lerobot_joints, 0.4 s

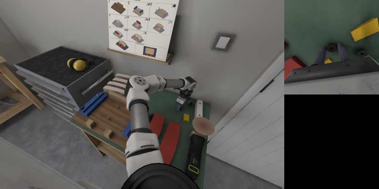R joints -35 93 109 81 84 72 66, 824 -36 22, 0 0 -100, 94 -34 0, 38. Torso joints 669. Base. Head 22 45. Camera 246 31 663, 66 27 -71, 37 -93 0
{"j1.pos": -34.9, "j2.pos": 92.6, "j3.pos": 108.8, "j4.pos": 80.7, "j5.pos": 84.2, "j6.pos": 72.1, "j7.pos": 65.8, "grip.pos": 35, "t1.pos": 669.0, "forward.pos": 0.0, "left.pos": 0.0, "turn_left.pos": 0.0, "pan.pos": 22.0, "tilt.pos": 44.9}

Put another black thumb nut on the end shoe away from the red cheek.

{"j1.pos": -34.7, "j2.pos": 91.9, "j3.pos": 109.3, "j4.pos": 80.3, "j5.pos": 84.7, "j6.pos": 71.4, "j7.pos": 65.8, "grip.pos": 0, "t1.pos": 669.0, "forward.pos": -0.1, "left.pos": 0.1, "turn_left.pos": 0.0, "pan.pos": 21.9, "tilt.pos": 44.9}
